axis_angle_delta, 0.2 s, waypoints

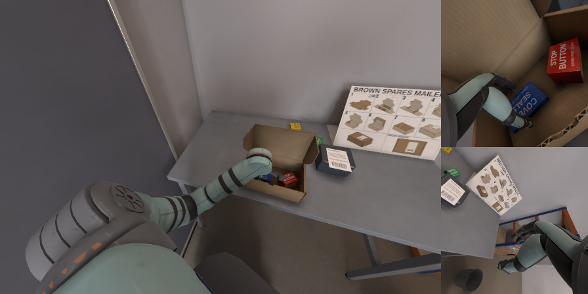R 498 -222 374, 2 -37 -93, 98 -18 9, 51, tips 13 8 105, 17 71 105, 3 71 105. L 503 178 35, 0 0 -100, -95 -30 0, 66, tips 12 -1 105, 18 -81 106, 4 -78 105. Base. Head 39 40. Camera 113 53 576, 53 48 -70, 62 -78 -6

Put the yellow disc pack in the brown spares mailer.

right position: 0.0 0.0 0.0; gripper: 5.1; thumb: 0.0 0.0 0.0; middle: 0.0 -0.1 0.0
left position: 0.0 -0.1 3.3; rotation: 0.81 0.58 0.11 0.1; gripper: 6.6; thumb: 0.0 0.1 0.0; index: 0.0 0.3 -0.1; middle: 0.0 -0.1 0.0
base: 0.0 0.0 0.0
